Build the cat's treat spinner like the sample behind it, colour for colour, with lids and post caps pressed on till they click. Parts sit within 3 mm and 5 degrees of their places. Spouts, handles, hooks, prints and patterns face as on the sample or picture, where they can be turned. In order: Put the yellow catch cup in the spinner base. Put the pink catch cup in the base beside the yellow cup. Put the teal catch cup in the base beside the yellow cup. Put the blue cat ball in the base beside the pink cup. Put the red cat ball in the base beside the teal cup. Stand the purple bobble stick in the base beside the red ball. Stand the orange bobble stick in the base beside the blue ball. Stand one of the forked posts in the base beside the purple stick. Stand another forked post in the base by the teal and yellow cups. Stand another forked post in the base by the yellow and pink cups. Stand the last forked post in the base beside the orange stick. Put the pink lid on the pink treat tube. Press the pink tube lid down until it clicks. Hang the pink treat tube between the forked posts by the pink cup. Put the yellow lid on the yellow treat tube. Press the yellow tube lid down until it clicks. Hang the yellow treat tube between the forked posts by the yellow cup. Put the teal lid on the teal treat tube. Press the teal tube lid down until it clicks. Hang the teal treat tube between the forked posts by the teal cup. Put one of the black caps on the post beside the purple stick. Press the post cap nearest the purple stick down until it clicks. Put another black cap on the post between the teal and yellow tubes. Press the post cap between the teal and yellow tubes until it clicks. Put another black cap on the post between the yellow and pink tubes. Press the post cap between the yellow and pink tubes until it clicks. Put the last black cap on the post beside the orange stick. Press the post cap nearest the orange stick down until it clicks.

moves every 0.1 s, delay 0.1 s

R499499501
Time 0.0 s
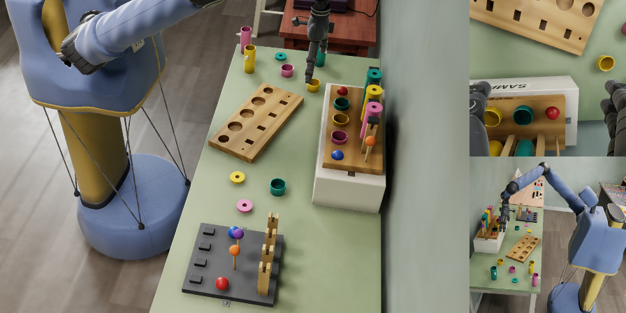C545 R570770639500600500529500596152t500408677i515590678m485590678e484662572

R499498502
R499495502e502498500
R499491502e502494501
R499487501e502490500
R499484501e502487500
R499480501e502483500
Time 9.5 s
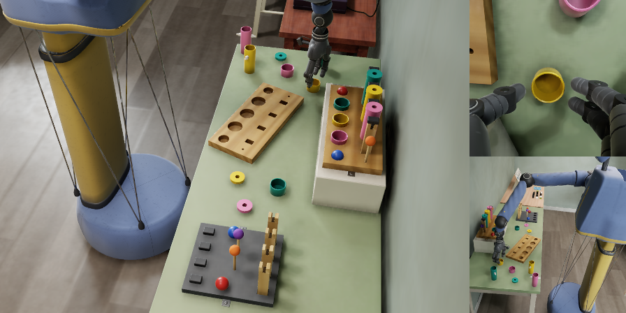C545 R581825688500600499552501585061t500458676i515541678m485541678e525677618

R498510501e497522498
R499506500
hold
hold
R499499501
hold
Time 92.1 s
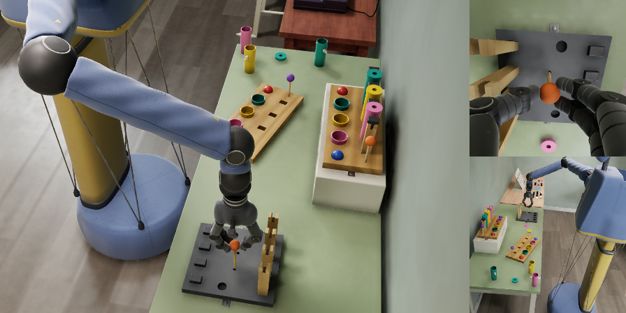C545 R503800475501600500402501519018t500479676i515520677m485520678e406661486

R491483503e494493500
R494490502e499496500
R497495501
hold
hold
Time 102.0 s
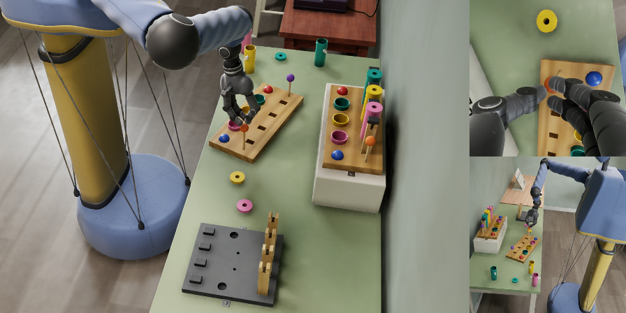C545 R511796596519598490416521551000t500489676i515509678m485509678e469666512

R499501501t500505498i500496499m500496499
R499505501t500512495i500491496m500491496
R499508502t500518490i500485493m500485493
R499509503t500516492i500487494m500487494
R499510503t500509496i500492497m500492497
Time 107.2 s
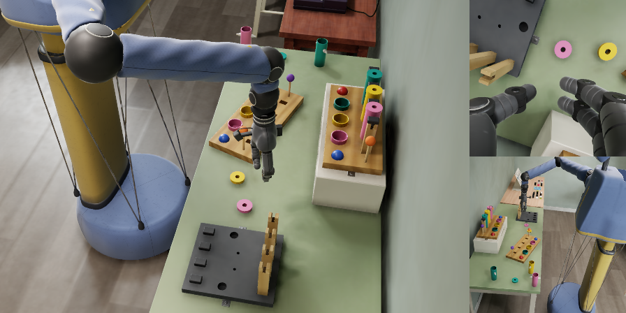C545 R525786524503600496491504600031t500472677i515526678m485526678e430659492

R510497452502519501500
R508500455502517501500
R508502459502513501500
R506505468501509500500
R504508481
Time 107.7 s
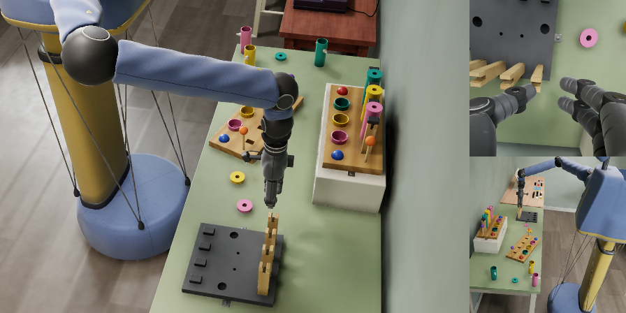C545 R529787503500600500517500599031t500472677i515526678m485526678e429660491

R502507491
R500503498499500500500
hold
hold
hold
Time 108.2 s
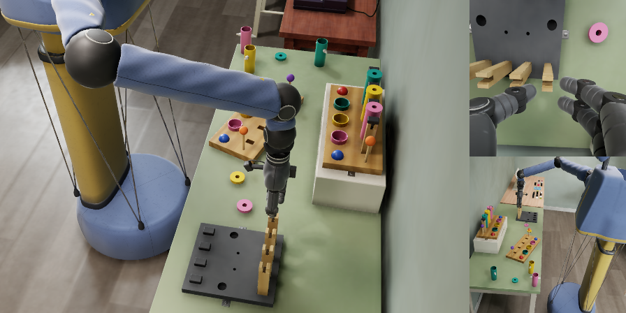C545 R530790499500600500519500598031t500472677i515526678m485526678e430662492

R500505501
R500513501
R499521501500499500500e508509503
R499523501e509509503
R500518501
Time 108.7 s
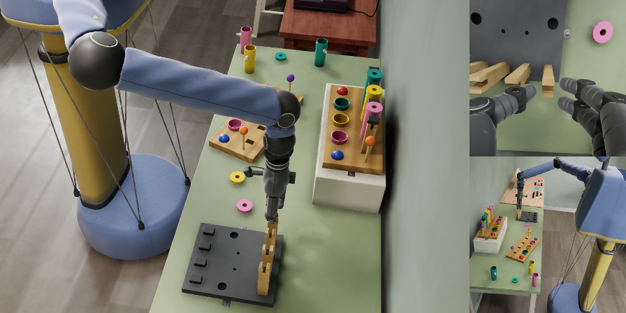C545 R530798498499600500518500598031t500472677i515526678m485526678e433665492

R500512501
hold
R499501502
R499498502
hold
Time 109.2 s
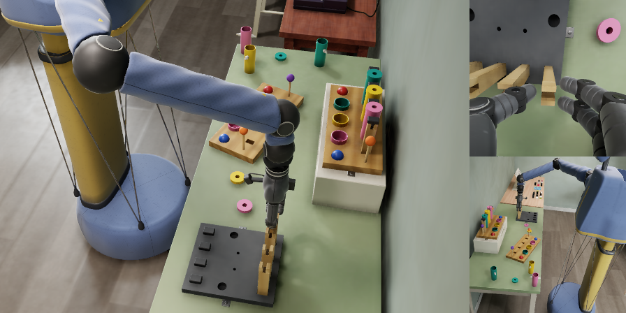C545 R530802498500600500518500598031t500472677i515526678m485526678e434666493

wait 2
Rt500509500i500492500m500492500
Rt500502500i500499500m500499500
Rt500507498i500495499m500495499
Rt500505500i500495500m500495500
Rt500505500i500495500m500495500
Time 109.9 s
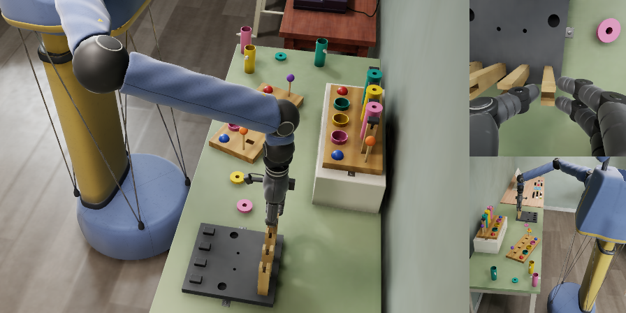C545 R530802498500600500518500598019t500479676i515521678m485521678e434666493

Rt500503501
Rt500501499i500499499m500499499
Rt500507497i500495498m500495498
Rt500512495i500491497m500491497
Rt500514494i500490496m500490496
Ri500489497
Rm500490497
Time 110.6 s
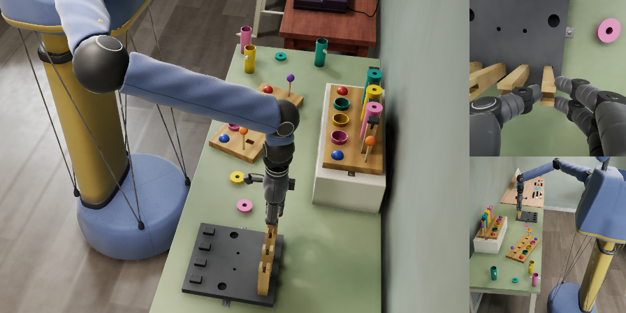C545 R530802498500600500518500598013t500482676i515518677m485518677e434667493

Ri500489496
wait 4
R499498501
hold
hold
R499492501
R499486501
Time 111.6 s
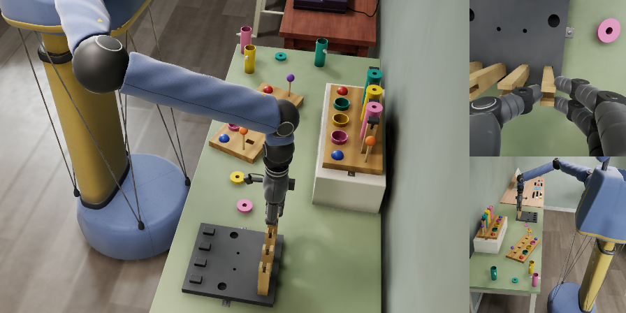C545 R530802498500600500518500598013t500482676i515518678m485517678e433666493

R500480502
R500477506
R502477520500501500500
R503480536e508493502
R505485549500502500500e513495504
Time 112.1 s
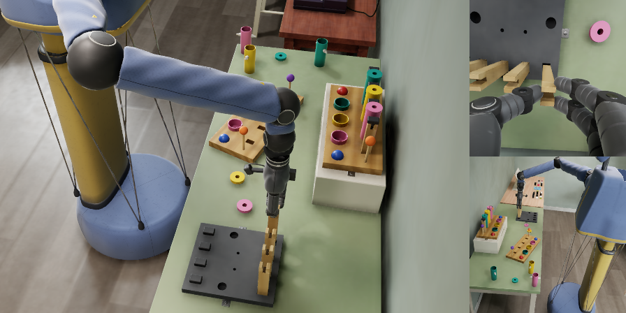C545 R531792503500600500519500598013t500482676i515518678m485517678e432662492

R506489555500503500500e517498506
R506493559500504501500e522503508
R506494558500504501500e524504510
R506496558500503500500e524504510
R506495558501503500500e525503511
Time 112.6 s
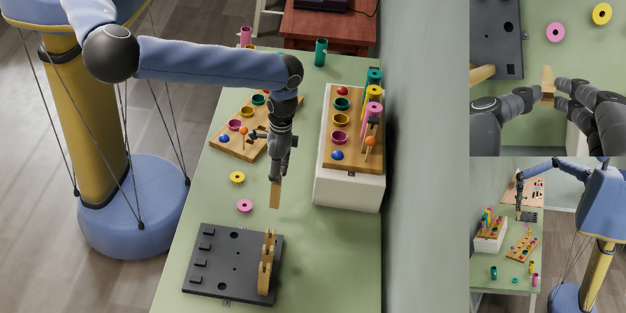C545 R534789529500600499524501597013t500482676i515518678m485517678e440662495

R505497559501504500500
R506496559501504500500
R505497558500503500500e531503516
R506496558500503500500e534501518
R506496559501504500500e533503519
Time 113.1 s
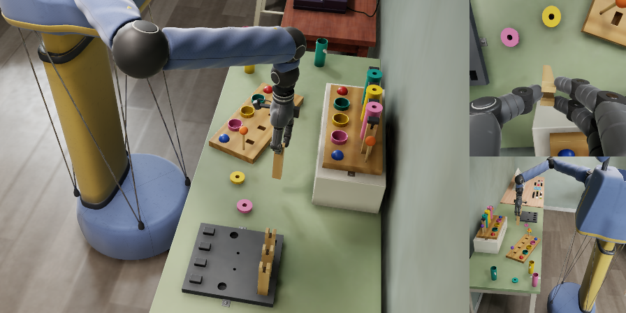C545 R537787558500600499530500595013t500482676i515518678m485517678e455663502

R506497559501504501500e534506522
R506497558501503500500e534502523
R505496559500503500500e538489528
R505495559500503500500
R506497558500503500500
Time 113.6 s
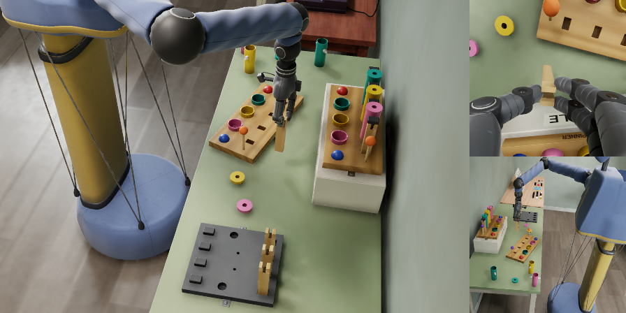C545 R542786591500600500537500593013t500482676i515518678m485517678e478660519

R505498558501504500500
R506496558501504500500e533500533
R506496558501503500500
R506496559500503500500e536484543
R505497559500504500500e534486544
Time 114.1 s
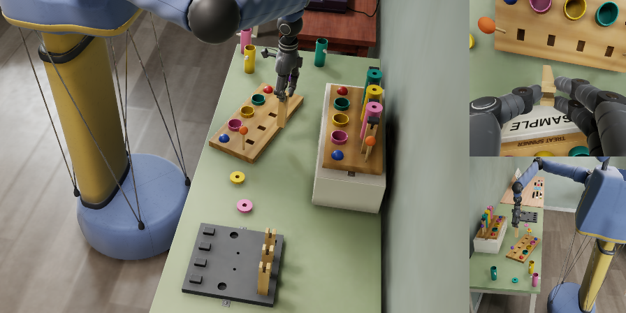C545 R545785621500600500542500591013t500482676i515518678m485517678e496660538

R506496558500504500500e530495542
R505499558501503500500e526507540
R505502557501503500500e525509541
R504505549e521510538
R504507542500502500500
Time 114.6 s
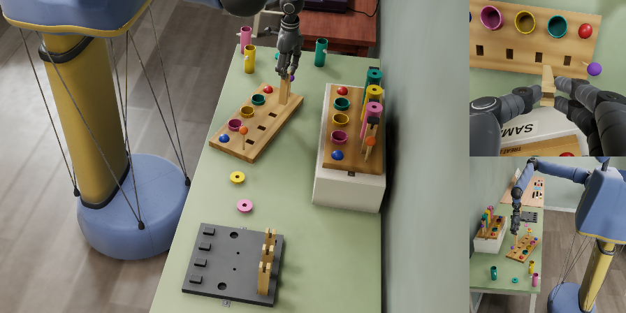C545 R548785648499600500548500588013t500482676i515518678m485517678e509659557

R502510529
R501509516
R500506506501500499500
hold
hold
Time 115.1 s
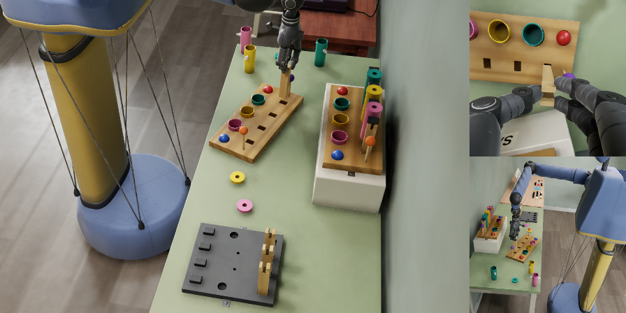C545 R550790661499600500549500587013t500482676i515518678m485517678e514664568

hold
hold
hold
hold
R500499501
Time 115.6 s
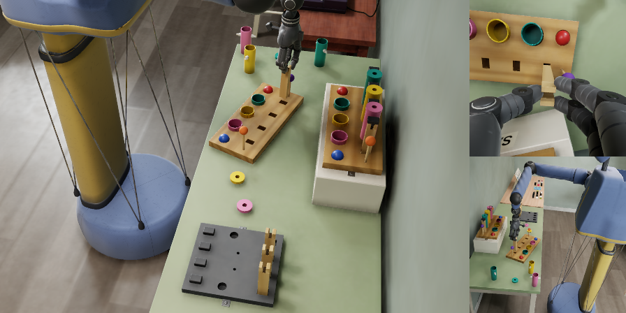C545 R550790661500600501549499587013t500482676i515518678m485517678e514664567

hold
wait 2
R499505501
R499510501
R499514501
R499513502
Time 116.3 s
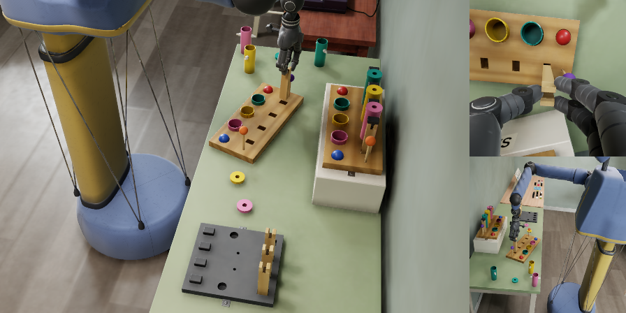C545 R550792661500600501549499587013t500482676i515518678m485517678e514666568

R499511502
R499508501
R499507501
R499506501
hold
